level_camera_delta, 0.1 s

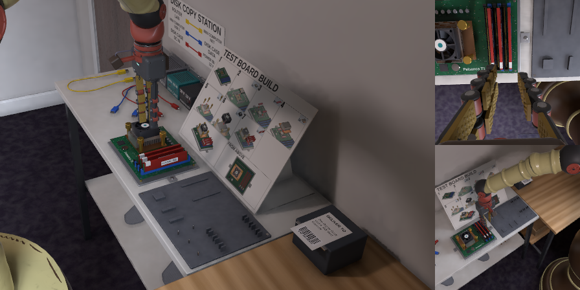R -141 653 1107, 0 100 0, 52 0 -86, 28. Camera 830, 2 55 83, 100 -4 0

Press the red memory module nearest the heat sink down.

R498497498499500500531
